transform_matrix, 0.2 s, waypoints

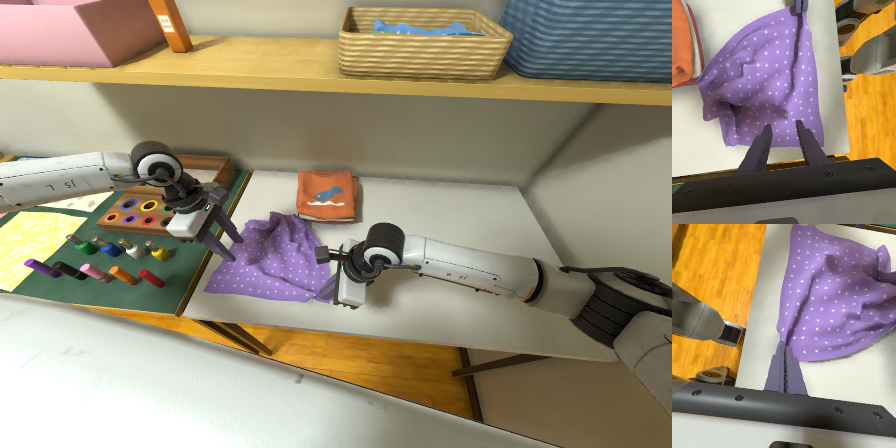R 339 95 815, -6 40 -91, 99 14 0, 2. L 374 346 874, 2 -14 -99, -99 -14 0, 44. Base. Head 14 52. Camera 143 18 1361, 60 15 -79, 24 -97 0
right matrix: -0.131 0.990 -0.057 0.339 0.903 0.143 0.405 0.095 0.409 0.001 -0.913 0.815; gripper: 0.002
left matrix: 0.139 -0.990 0.015 0.374 -0.981 -0.140 -0.137 0.346 0.137 0.004 -0.991 0.874; gripper: 0.044
base: 0.000 0.000 0.000
head: 0.245 0.906

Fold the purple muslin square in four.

right matrix: -0.132 0.990 -0.056 0.339 0.903 0.144 0.405 0.095 0.409 0.003 -0.912 0.815; gripper: 0.000
left matrix: 0.139 -0.990 0.015 0.367 -0.981 -0.140 -0.137 0.349 0.138 0.004 -0.990 0.871
